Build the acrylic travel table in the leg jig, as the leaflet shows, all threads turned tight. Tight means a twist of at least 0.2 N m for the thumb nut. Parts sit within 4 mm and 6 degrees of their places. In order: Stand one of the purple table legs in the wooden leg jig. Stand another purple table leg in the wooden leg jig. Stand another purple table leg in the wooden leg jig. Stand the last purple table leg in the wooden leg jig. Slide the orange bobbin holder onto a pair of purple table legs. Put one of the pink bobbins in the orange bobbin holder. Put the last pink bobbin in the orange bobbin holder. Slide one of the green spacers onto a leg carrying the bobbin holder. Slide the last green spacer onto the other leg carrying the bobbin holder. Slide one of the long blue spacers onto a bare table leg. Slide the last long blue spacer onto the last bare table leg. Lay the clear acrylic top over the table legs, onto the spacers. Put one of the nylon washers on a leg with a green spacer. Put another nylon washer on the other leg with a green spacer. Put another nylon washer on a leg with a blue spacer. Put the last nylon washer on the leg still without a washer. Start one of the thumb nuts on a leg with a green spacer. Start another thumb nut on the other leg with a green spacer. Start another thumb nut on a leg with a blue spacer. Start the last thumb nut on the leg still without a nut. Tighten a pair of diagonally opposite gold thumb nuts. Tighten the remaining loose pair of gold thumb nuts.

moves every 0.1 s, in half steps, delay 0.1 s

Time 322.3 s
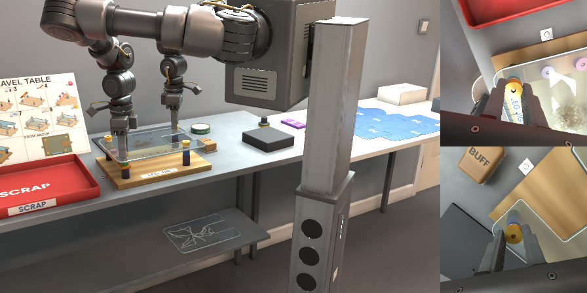C521 R461629623500600500485500401025e490535670 L429629556500600500509500600023e412523510

R501508502500522500500 L500506500500522500500
hold
hold
R501508502499500498510 L500506500500500500510
R501508502500500500507 L500506500500500500508
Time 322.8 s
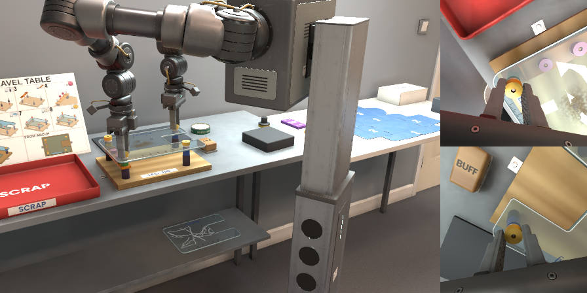C521 R461629623500600500476500403025e490536670 L429629556500600500518500598023e412523510

hold
R500506500
R500498500500494500500 L501500502500492500500
R500494500500456500500e495480496 L503496501500454500500
R500492500500414500500 L503494501500414500500
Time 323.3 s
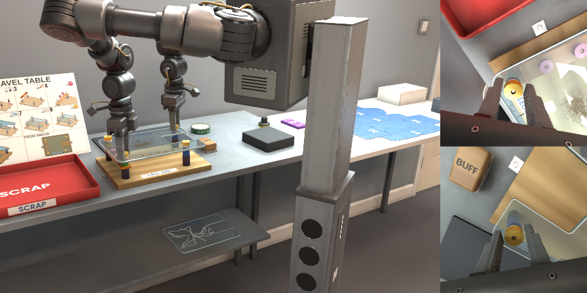C521 R461630623500600500487500401032e490536670 L429630557500600500507500600031e412524510

R500494500500388500500 L500494500500390500500
R500498500500384500500 L499498498500384500500e500506496
R500500500500384500500 L500500500500382500500
R500500500500384500500e493474485 L500500500500384500500
R502500499500382500500 L502500499500384500500
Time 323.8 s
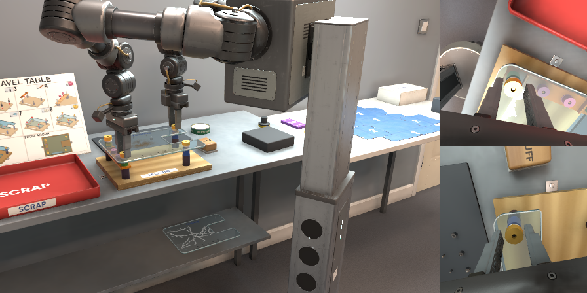C521 R461629623500600500575500434032e489530668 L429629556500600500421500561031e412526509

R502500499500382500500 L500500500500382500500
R502500499500384500500 L502502499500384500500
R500500500500384500500e493474485 L500502500500382500500e500508493
R498500501500382500500 L500500500500382500500
R500500500500384500500 L500498500500384500500
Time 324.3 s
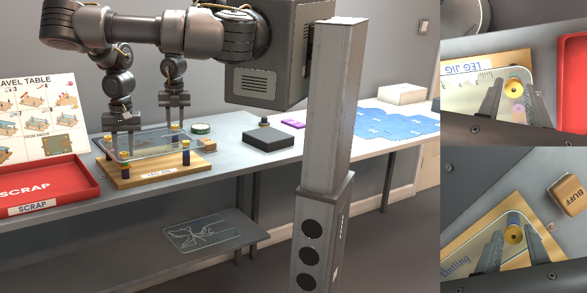C521 R461629623500600500595500530032e488523665 L429629556501600500407501464031e412529507

R500500500500384500500e495476484 L500500500500384500500
R502500499500384500500 L500502500500384500500
R500500500500384500500 L500500500498384501500e499510498
R501500502500384500500e498490494 L501500502498384501500
R500498500498384501500 L501500502500384500500
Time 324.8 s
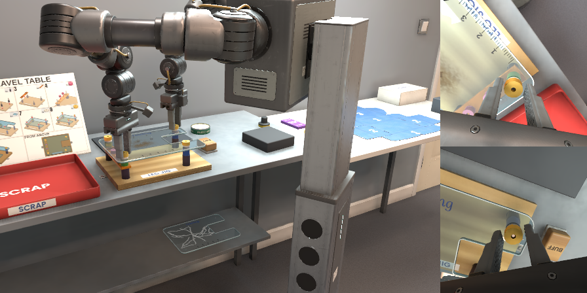C521 R461629623501600500534500594032e487519661 L429629556500600500472500404031e412531505

R500500500498384501500e501502502 L502500499500384500500e498506497
R500500500500384500500e500506504 L500498500500384500500
R500500500500382500500 L500500500500384500500
R500500500500382500500e500500500 L500500500500382500500
R500500500500386500500 L500502500500386500500
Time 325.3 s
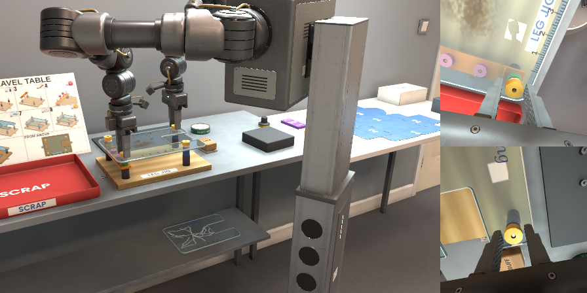C521 R461629623500600500431500572032e487518661 L429629556500600500573500432031e412534505

R502500499500402500500e501502502 L500500500500400500500
R500498500500422500500e503508508 L500500500500422500500
R500500500500454500500 L500500500500454500500
L501500502
hold
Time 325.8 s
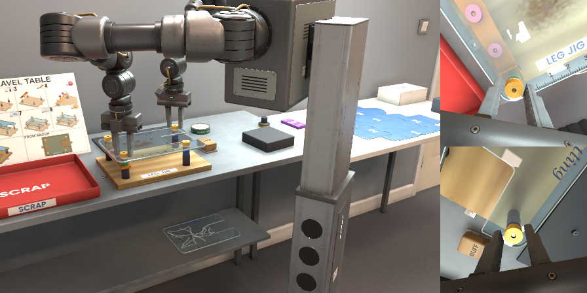C521 R461629623500600500403500524032e487519662 L429629557500600500598500482031e412536504

hold
hold
L502500499500500500487
hold
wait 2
L500500500500508500500
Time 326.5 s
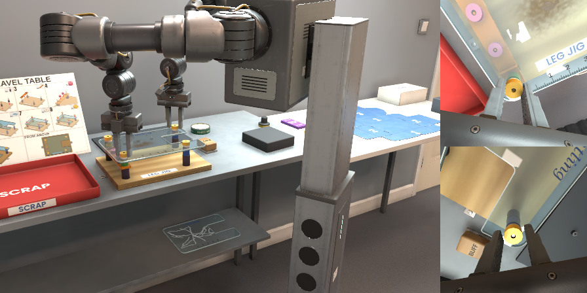C521 R461629623500600500403500524032e487519662 L429629556500600500598500482024e412536504

L500502500500544500494
L500506500500586500500e500492507
L501506502500610500500
L500506500500616500500
L500508500500616500500
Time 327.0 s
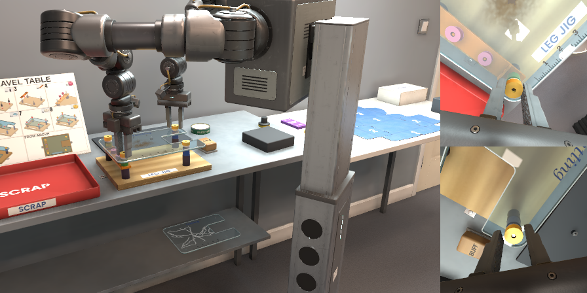C521 R461629623500600500403500524032e487519662 L429629556500600500579500439023e412534505

L500508500500614500500e499494506
L500508500500616500500e500490507
L500508500500616500500e501492509
L500508500500616500500e501494509
L500508500500616500500
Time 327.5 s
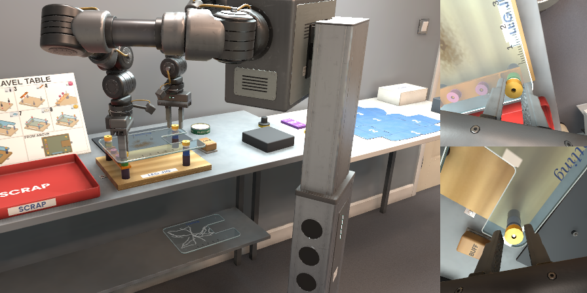C521 R461629623500600500403500524032e487519662 L429629556500600500481500402023e412531506

L500508500500614500500
L500508500500616500500
L500506500500616500500
L501506502500616500500e501490509
L501506502500616500500
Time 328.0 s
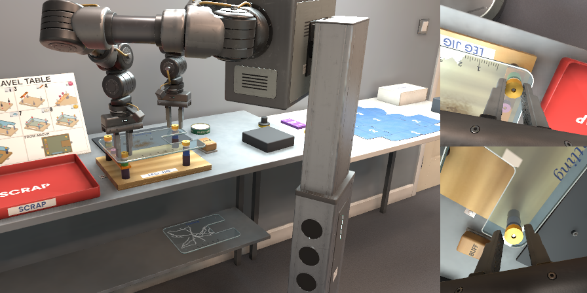C521 R461629623500600500403500524032e487519662 L429629556500600500408500462023e412529507

L501506502500616500500
L501506502499618498500
L501506502499616498504e500488507
L500504500500600500490
L500502500500578500490
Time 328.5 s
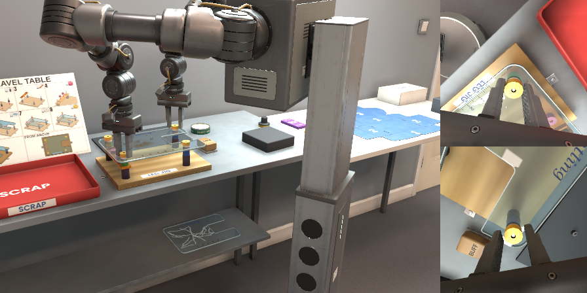C521 R461629623500600500403500524032e487519662 L429630557500600500412501548026e412527509

L500502500500546500500
R500500500 L500502500500520500494
hold
hold
hold
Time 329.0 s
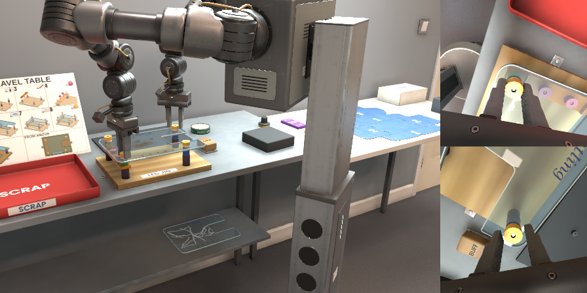C521 R461629623500600500403500524032e487519662 L429630557500600500435500576024e412526509

hold
L499502498500522500500
L499502498500540500500
L499502498500546500500
L500502500500538500500
L500500500500522500500
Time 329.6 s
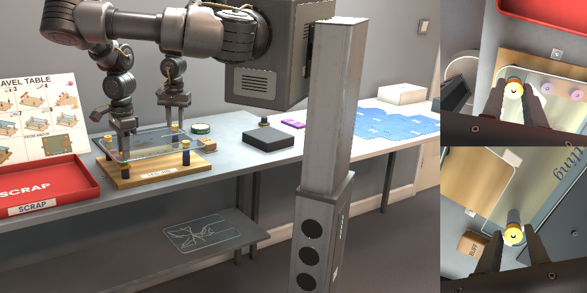C521 R461629623500600500403500524032e487519662 L429630556500600500454500589025e412526509

hold
hold
hold
R502500499500500500487 L500500500500502500510
L500500500500502500507
hold
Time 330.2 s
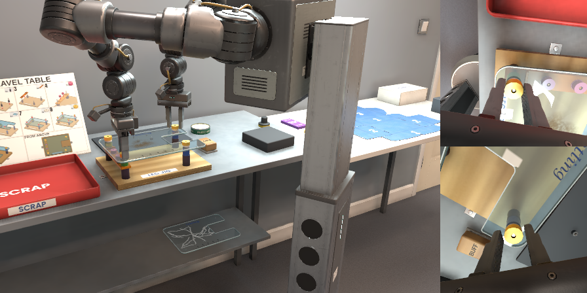C521 R461629623500600500403500524026e487519662 L429630556500600500460500592033e412526509

hold
R500500500500508500500
R500504500500546500500 L500496500
R500508500500590500492 L500494500
R500508500500616500500 L500494500
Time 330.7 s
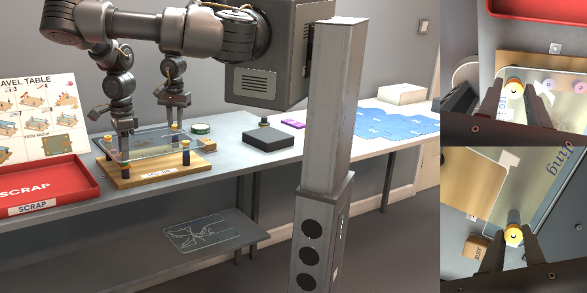C521 R461629623500600500415500552025e487521663 L429629556500600500461500592032e412525509

R500508500500622500500
R500508500500622500500e505528516
R501508502500624500500e505528511
R501508502500624500500e506528513 Le502496506
R501508502500622500500e506530513
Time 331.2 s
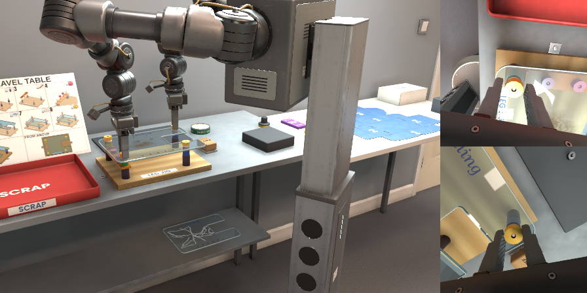C521 R461629623500600500493500600025e488526666 L429629556500600500461500592032e412525509

R501508502500622500500e506532510
R501508502500624500500e504530509 Le501500502
R501508502500624500500e504528509
R501508502500624500500
R501508502500622500500
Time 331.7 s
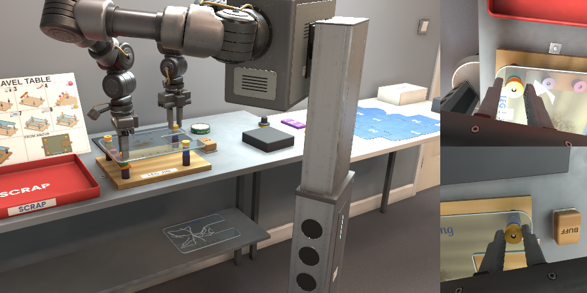C521 R461629623500600500583500556025e490532669 L429629556500600500461500592032e412524510

R501508502499624498500e500512500 Le501500502
R501508502499624498500e496504498
R503508501500620500500e501510502
R503506501500606500500e500506500 Le501500502
R503504501500582500500e496496498
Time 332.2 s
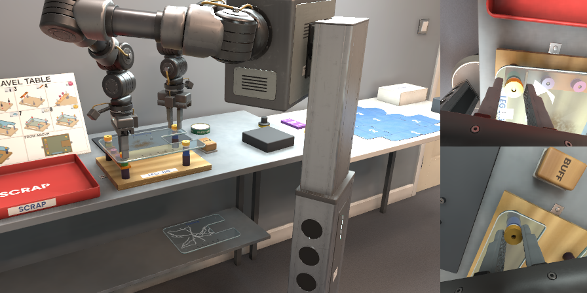C521 R461629623499600500590501456023e490535670 L429629556500600500461500592032e412524510

R503504501499548498500
R503504501499522498500
hold
hold
R503504501500522500500
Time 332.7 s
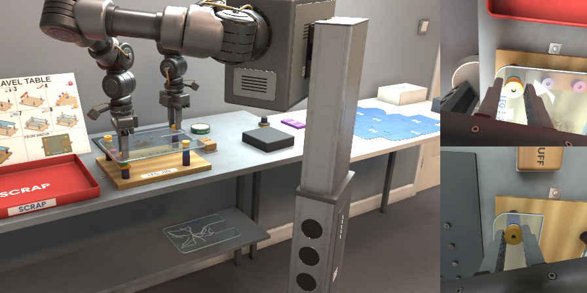C521 R461630623500600500574500433024e490535670 L429629556500600500461500592032e412524510

R503504501502542499500
R503504501502548499504
R502504499500538500500
R502504499500524500500
hold
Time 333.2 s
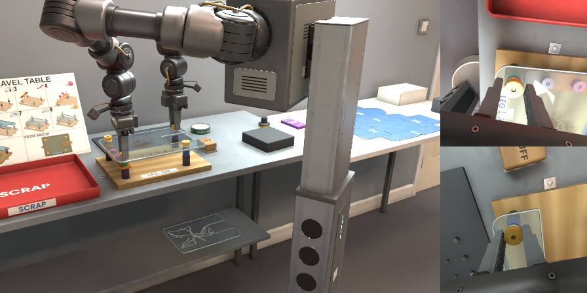C521 R461630623500600500551500414025e490537670 L429629556500600500461500592032e412524510

hold
hold
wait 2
R502502499499520498500e499494498
R502502499499540498500e497482495
R502502499500546500500
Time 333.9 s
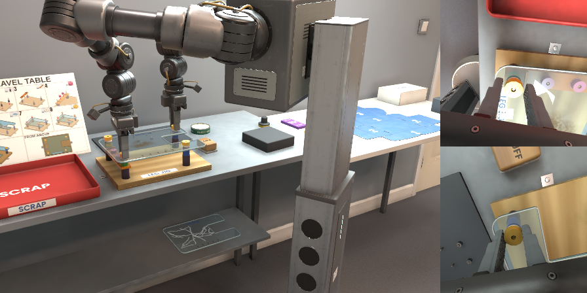C521 R461630623500600500539500408025e490535669 L429629556500600500461500592032e412524510

R502502499500536500500
R502502499500520500500
hold
hold
R500502500500500500500
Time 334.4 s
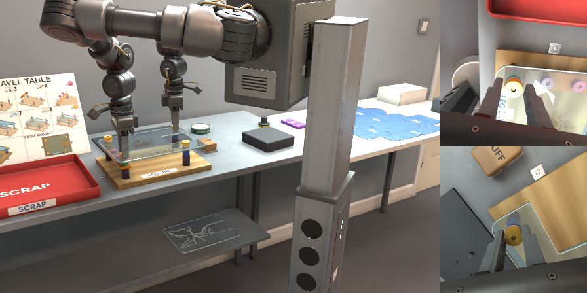C521 R461630623500600500523500403024e490535669 L429629556500600500461500592032e412524510

hold
R500502500500500500510
hold
hold
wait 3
R502478499 L500480500
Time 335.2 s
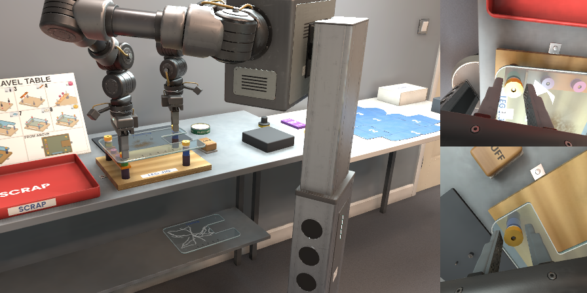C521 R461630623500600500523500403034e490536669 L429629556500600500461500592032e412524510

R502456499e502462503 L502456499
R505430497e503428501 L506430498
R513416494e507412500 L513416494
R518408491e511412498 L518408491
R521414491 L521414489
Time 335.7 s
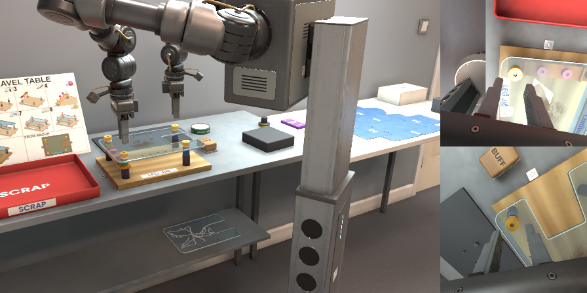C521 R463614622500600500523500403034e491519669 L431612555500600500461500592032e414511506

R516430492 L516430492
R510452494e511454498 L510452494
R505476497e506466494 L505476497
Re503482498
hold
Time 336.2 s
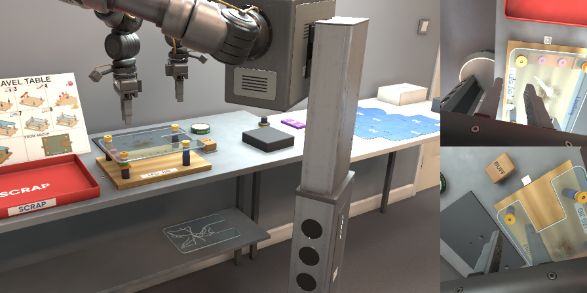C521 R465602620500600500523500403034e493509669 L434601554500600500461500592032e417503503

hold
hold
hold
L500500500
hold
hold
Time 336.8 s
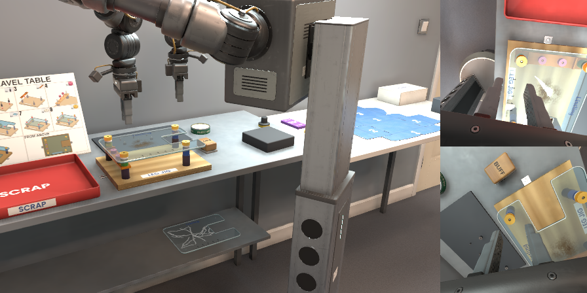C521 R465603620500600500523500403034e493509669 L434602554500600500461500592032e417503503

hold
hold
hold
hold
hold
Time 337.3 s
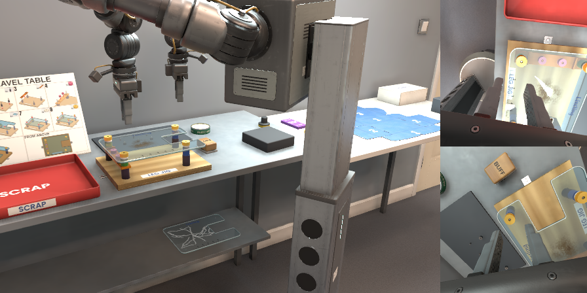C521 R465603620500600500523500403034e493509669 L433602554500600500461500592032e417503503

hold
hold
hold
hold
hold
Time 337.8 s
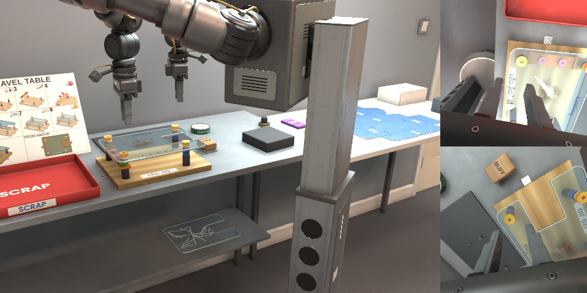C521 R465603620500600500523500403034e493509669 L433602554500600500461500592032e417503503

done
